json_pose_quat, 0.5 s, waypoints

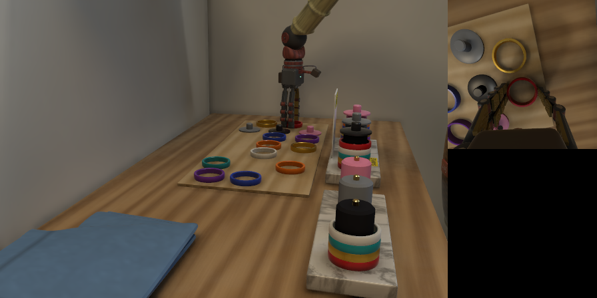R 557 -546 29, 0 1 -100, -29 -96 0, 71. Base. Camera 506 1030 372, 17 -95 -27, -98 -18 -1
{"arm": {"position": [0.557, -0.546, 0.029], "rotation": [0.003, -0.989, 0.149, 0.001], "gripper": 0.071}, "base": [0.000, 0.000, 0.000]}

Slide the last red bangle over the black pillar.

{"arm": {"position": [0.557, -0.529, 0.074], "rotation": [0.003, -0.990, 0.144, 0.001], "gripper": 0.063}}
